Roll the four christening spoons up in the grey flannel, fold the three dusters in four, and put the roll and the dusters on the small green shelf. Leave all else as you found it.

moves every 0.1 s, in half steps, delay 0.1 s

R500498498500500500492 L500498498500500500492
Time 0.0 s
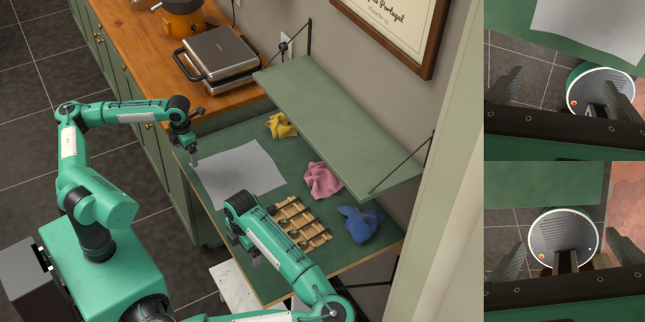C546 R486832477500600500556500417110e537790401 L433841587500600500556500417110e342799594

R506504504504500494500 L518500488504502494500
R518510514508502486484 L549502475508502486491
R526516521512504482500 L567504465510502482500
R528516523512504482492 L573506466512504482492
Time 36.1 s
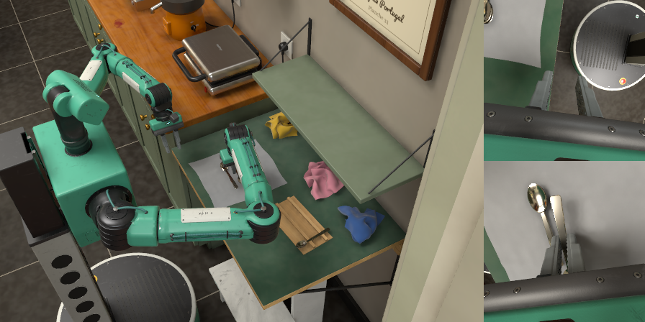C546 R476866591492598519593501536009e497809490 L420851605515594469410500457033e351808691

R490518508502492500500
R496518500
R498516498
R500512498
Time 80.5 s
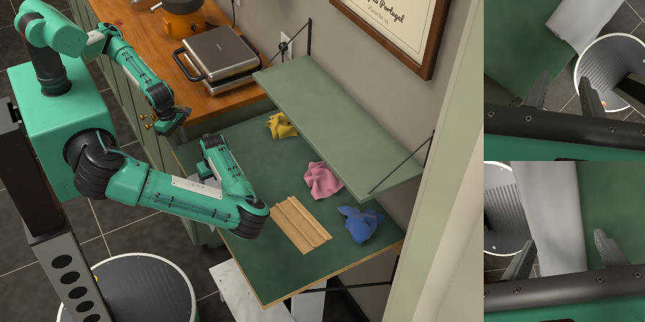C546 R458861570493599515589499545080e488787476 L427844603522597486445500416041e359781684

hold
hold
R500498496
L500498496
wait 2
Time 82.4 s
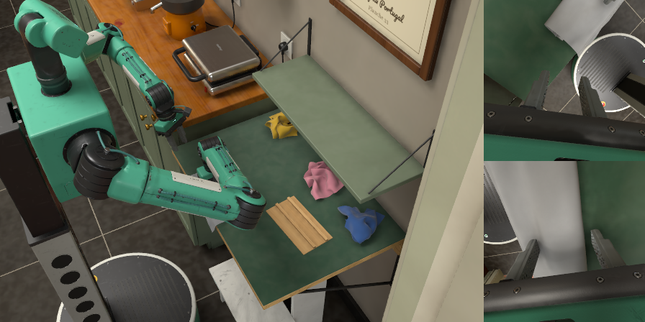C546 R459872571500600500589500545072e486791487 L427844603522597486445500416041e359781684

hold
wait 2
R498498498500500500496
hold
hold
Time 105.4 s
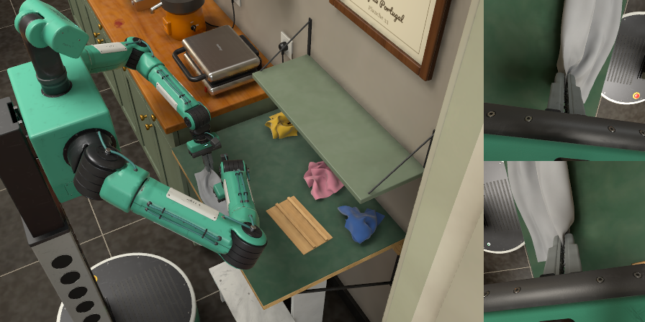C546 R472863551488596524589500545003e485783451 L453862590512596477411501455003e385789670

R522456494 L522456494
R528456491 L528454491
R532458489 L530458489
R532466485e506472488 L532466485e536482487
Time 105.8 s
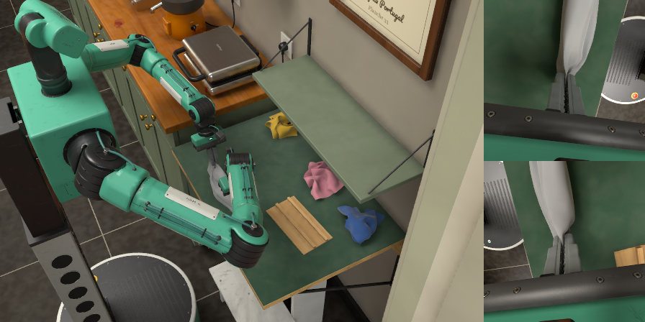C546 R478854550488596524589500545003e486778448 L459853589512596477411501455003e389785670

R528480483 L528480481
R526490479498500500500 L526490479
R525496475 L525496477
R525498473 L525496473
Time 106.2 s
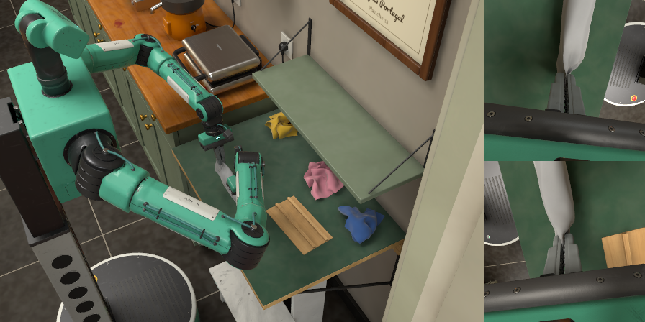C546 R484850546488597523589500545003e487774444 L465850585512596477411500455003e396783667

R527498469 L527498469
R529498467 L529498467
R529498465 L529498465
R529498463 L529498463
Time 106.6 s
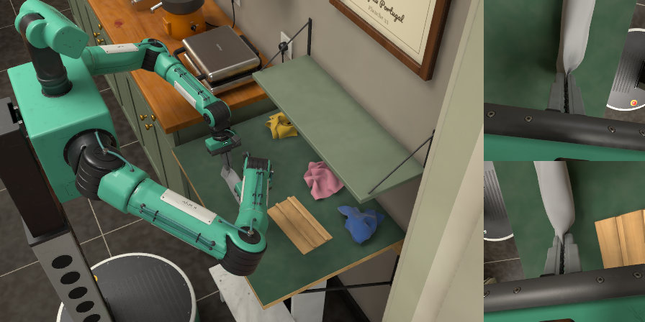C546 R491850539488597523589500545003e485772439 L472850578512596477411500455003e403785660

R531498459 L529498459
R531498457 L531496457
R531498455 L531496455
R533498451e489484474 L533498451e541496451
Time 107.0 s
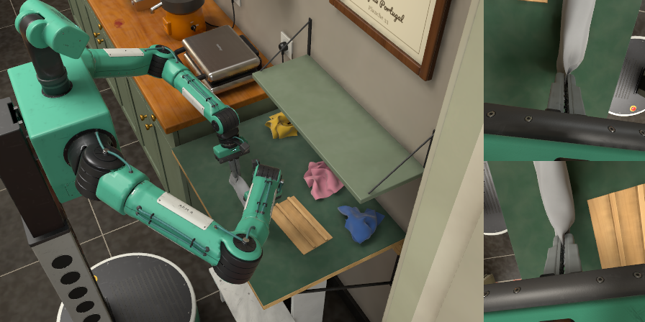C546 R498850529488597523589500545003e482769432 L479850568512597477411500455003e411786652

R533498449e489482474 L533498449
R533498445 L531498447
R533498443 L531498443500500500500
R535498441 L533496439
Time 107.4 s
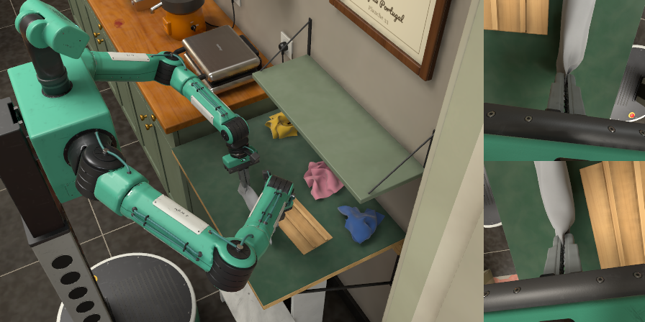C546 R506850517488597523589500545003e479766425 L487850557512597477411500455003e419785641

R535498437 L533496437
R535496435 L533498435
R536496431500500500500 L536498429
R533498433 L533496433
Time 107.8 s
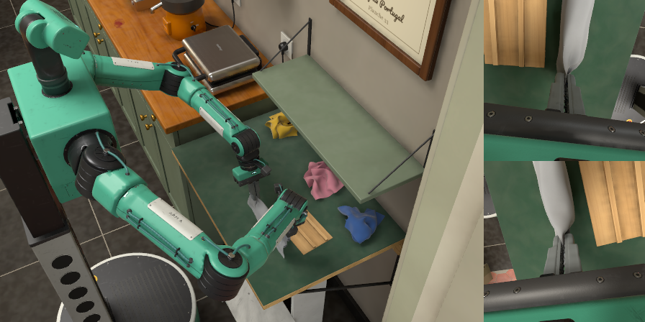C546 R514850503488597523589500545003e474763419 L495850542511597477411500455003e426786626

R519498458 L519496458
R504496488 L504496488500500498500
hold
R496496504
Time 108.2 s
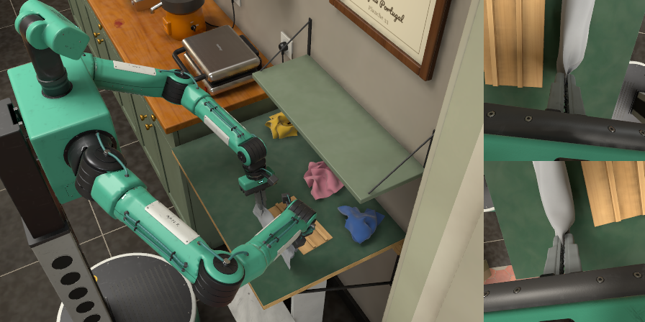C546 R518850495488597523589500545003e472762415 L499850534512597477411500455003e430786616

hold
hold
hold
R496498500
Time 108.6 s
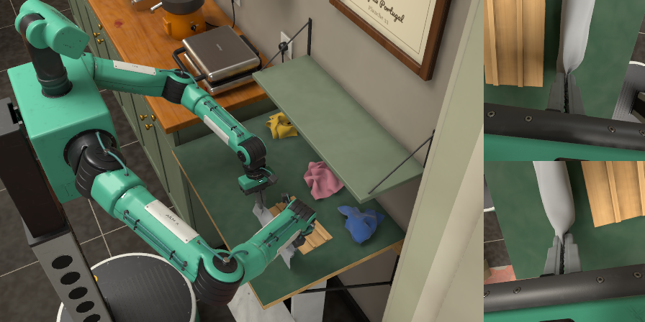C546 R518850495488597523589500545003e472762415 L499850534512597477411500455003e430786616

hold
hold
hold
hold
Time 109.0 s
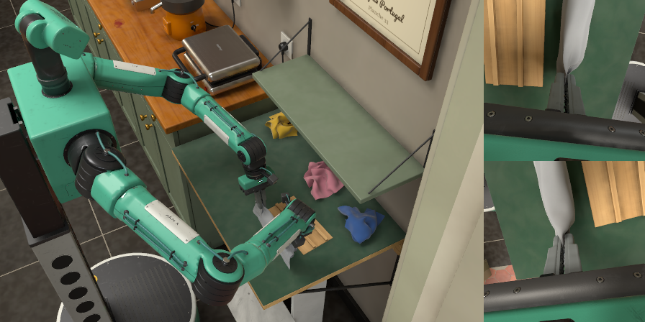C546 R518850495488597523589500545003e472762415 L499850535512597477411500455003e430786616

R496512492 L496512494
R494526486e502502502 L492528486e500508480
R490532484 L488532482
R486528484 L486528484
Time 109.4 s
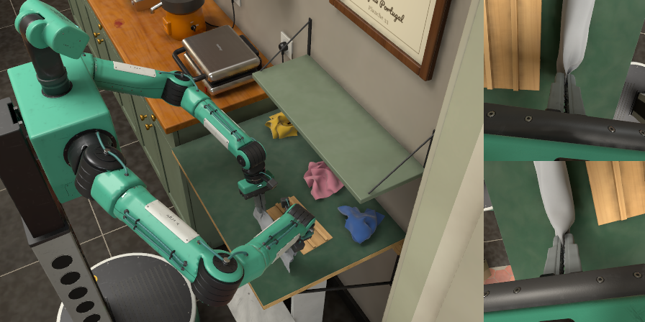C546 R517854493488597523589500545003e471762415 L498854532512597477411500455003e430787614

R480526484 L480526486
R474522485 L474524487
R470520485 L470520485
R468520483 L468520483
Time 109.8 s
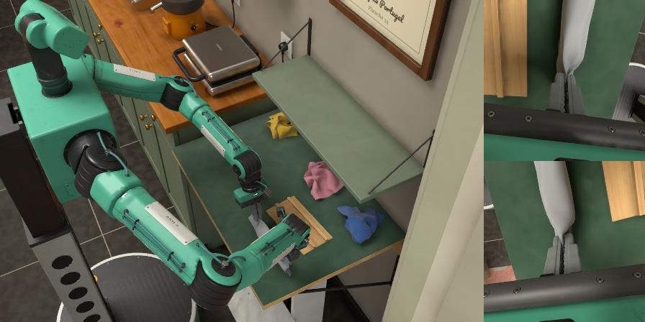C546 R513860490488597523589500545003e470763413 L494860529512597477411501455003e429790612

R468520483 L468518483
R468518485 L468518485
R470516487 L470518487
R472516487 L472516489
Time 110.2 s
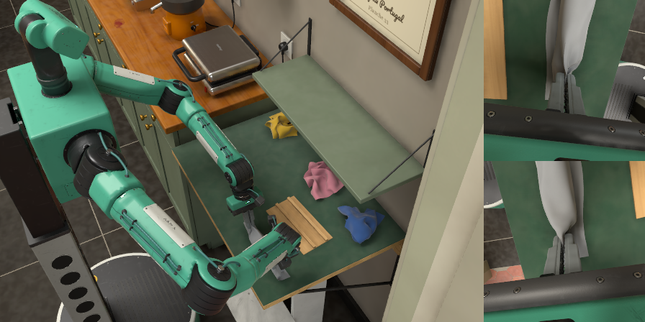C546 R507865486488597523589500545003e467763410 L488865525512597477411501455003e427794611

R474516489 L474514489
R474516489 L474516489
R476514489 L474516489
R478512490 L478512492
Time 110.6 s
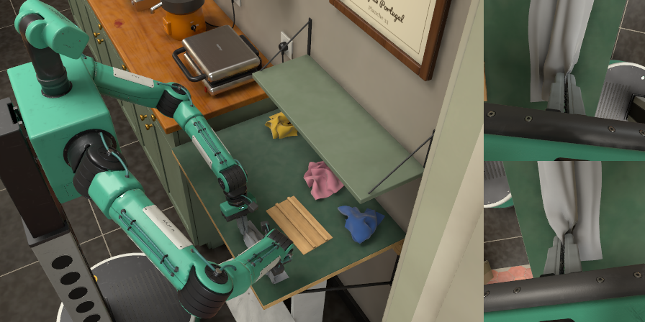C546 R502869484488597523589500545003e465763409 L483869523512597477411501455003e425797611

L486506496
R494500500
hold
hold
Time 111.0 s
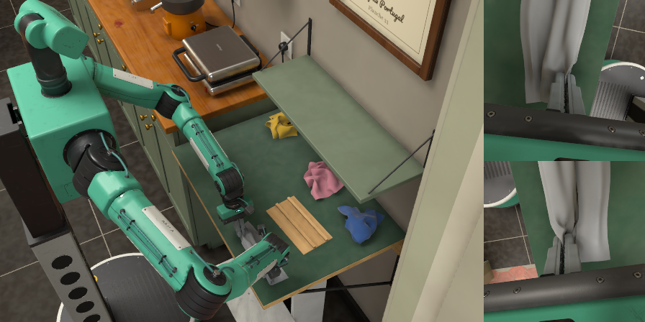C546 R500871482489597523589500545003e464763408 L481870522512597477411501455003e424798611

hold
hold
hold
hold
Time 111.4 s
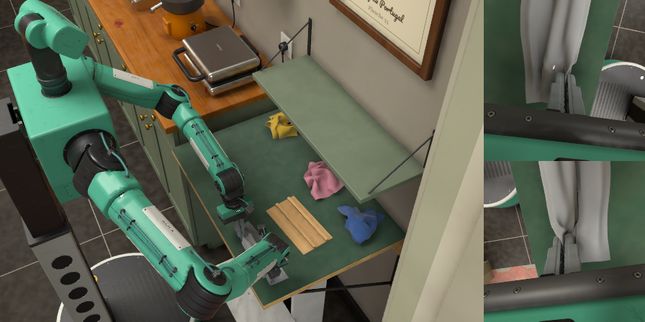C546 R500871482488597523589500545003e464763408 L481870522512597477411501455003e424798611

hold
hold
R504488504498500506500 L504488502498500506500
R510478506496500510500 L510480506494500510500e510486496
R514480508494500512500 L514480508494500512500
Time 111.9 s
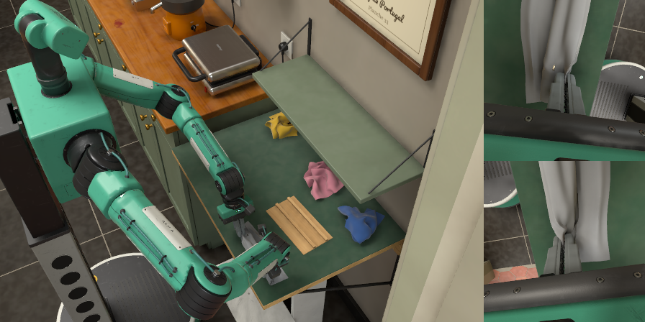C546 R500870483487597523589502545003e464763408 L481869522511597477411499455003e424798611

R514486508492500512500 L514486510494500512500
R516490512492500514500 L516490510492500514500
R520494512492500516500 L520494512492500516500
R522498512492500516500 L520498512492500516500
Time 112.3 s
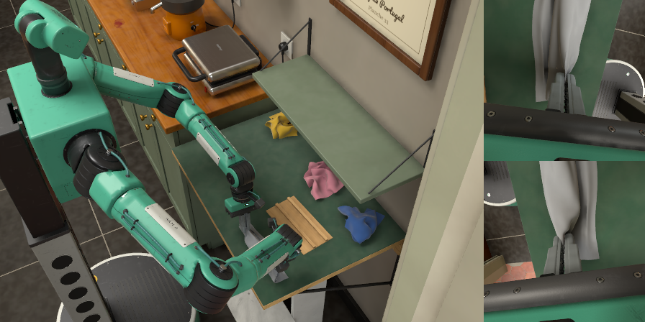C546 R504867485477596518589513544003e469765413 L485866524501596471411488455003e426796610

R522498512492500516500 L520500512492500516500
R518502510492500516500 L520502510494500514500
R516504508492500516500e531514547 L518504510494500516500
R512510508492500516500 L514508508492500516500
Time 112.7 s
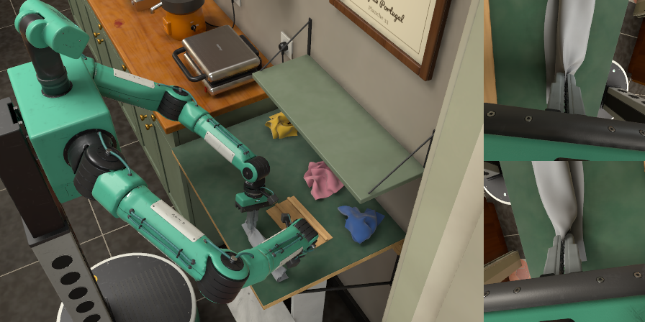C546 R509867487465593512586527543003e474769421 L490867526489593466414474457003e427795605

R512510508492500514500 L510512508492500514500
R504506504494500508500 L504508504
R500500502
hold
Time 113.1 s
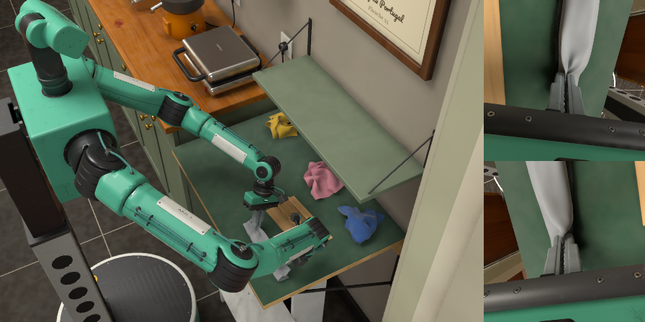C546 R512870488456589507583538541003e479772429 L493869528480590461417463458003e428795598

L496496502500500500500
hold
hold
hold
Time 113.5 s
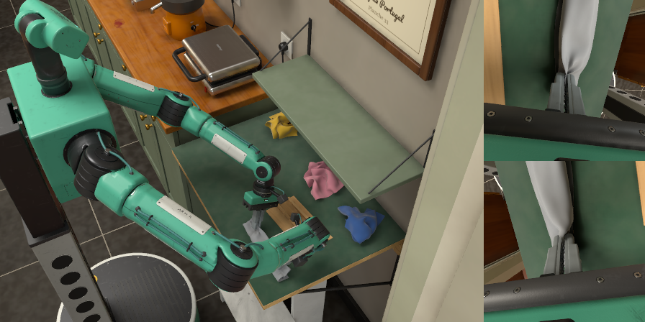C546 R512870488456590507583537541003e479772429 L493869528480590461417463458003e428795598

R496496502
R496496504 L496498502
hold
hold
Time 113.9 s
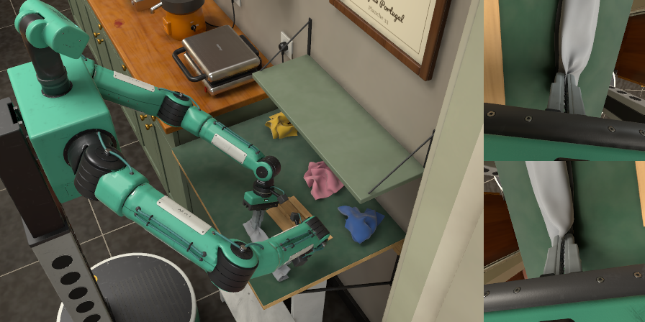C546 R512870489456590507583537541003e479772429 L493869528480590461417463458003e428795598

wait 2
R498496500500500500512 L496496500500500500512
R498496500500500500526 L496496502500500500527
R500494500 L498494504
R502490500500500500507 L498490504500500500505
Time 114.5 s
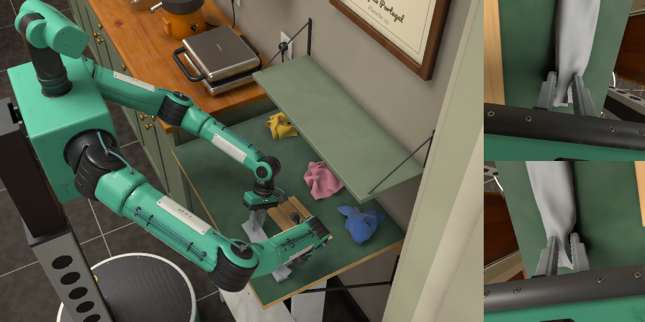C546 R512869489456590507583537541028e479772429 L493869528480590461417463458030e428795598

R508476498 L502476508
R514462496500500500505 L504462514500500500505
R518452496 L508452520
R520452498500502500505 L507450524500498500505
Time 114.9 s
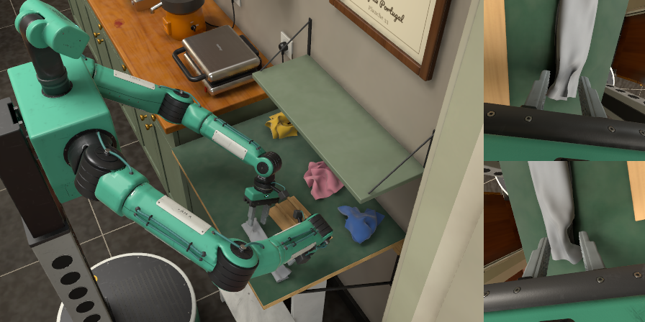C546 R514865488456589507583538541040e479770428 L494865530480590461417463458040e428794601

R522460504500512496500 L507458524500492496500e505484536
R518472508502522492505 L506470522500486492505e499490542
R516478510504528490500 L503476524502482492500
R516480510504530490505 L504476522502482490505
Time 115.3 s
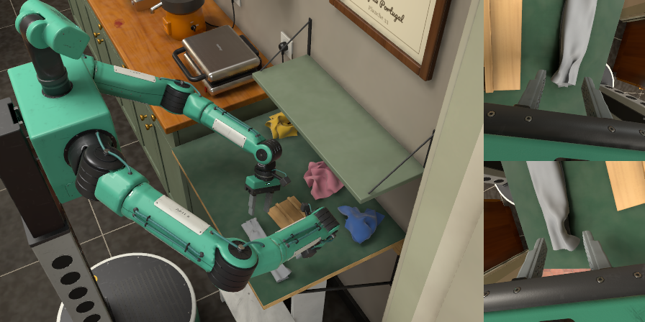C546 R519857489459591512587535534050e479767426 L496856535485591460418466453050e429791610

R516482510502530490500 L504478522502482490500
R516480510502530490505 L504478522500482490505
R516482512504528490500 L504478522500480490500
R518482510504530490505e494488488 L503480524502480490505
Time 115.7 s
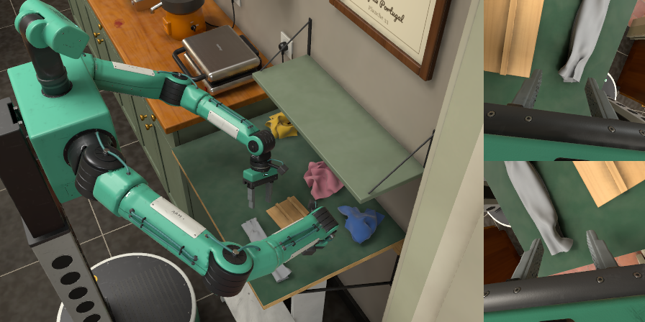C546 R523853491470593522595527514060e476765422 L497851539497592460424472442060e427790619

R516482512504530490500 L504480522502482490500
R518482512502530490505 L501480524502482490505
R518486512502530490500 L501482524502482490500
R518486514504530490505 L501484524502482492505
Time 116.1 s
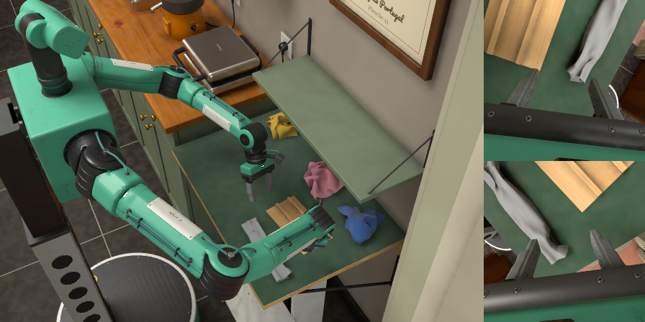C546 R527849493483594530598520492070e474762418 L499847544510592463431479430070e424789627

R516486514504528490500 L502484522500482490500
R518486514504528490505 L501484524502482490505
R518486516504530490500 L501484526502482490500e493492524
R518488516502530490505 L501484524502482490505
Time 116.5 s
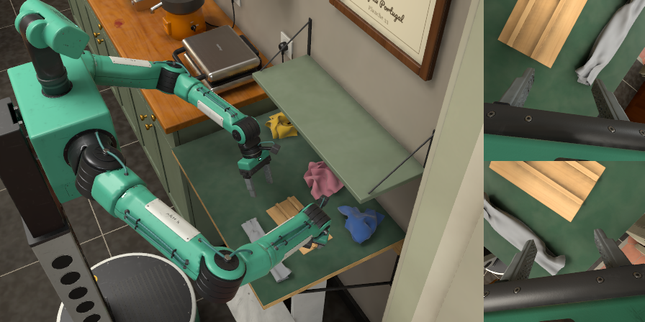C546 R532847496497594535595514471080e473761416 L500844550522592466440485421080e421789634

R518488518502530490500 L499488524502480490500
R518488518504530490505 L497488524502480490505
R518490518504530490500e506496506 L497490526502482490500
R518490518502530490505 L499490526502482490505
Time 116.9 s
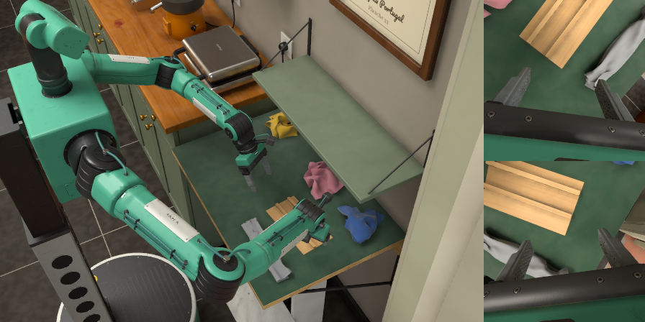C546 R536845500512592536586508450090e472761415 L500841555533590472452491413090e419788639

R518490520502530490500 L497490524502482490500
R518492520504530490505 L497492526502482490505
R518494522504528490500 L497492526500482490500
R518494522502528490505 L497492526502482490505
